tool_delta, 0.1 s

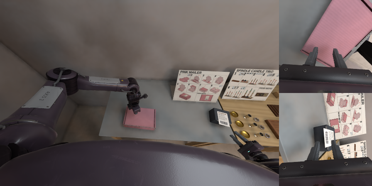R 661 703 121, -15 38 91, 13 -91 40, 31. L -38 671 292, 0 100 1, 40 1 -91, 40. Base. Camera 816, 0 83 56, 100 0 0

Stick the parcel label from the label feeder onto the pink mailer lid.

R499501505500500500500 L503496502499500500500 B501500500
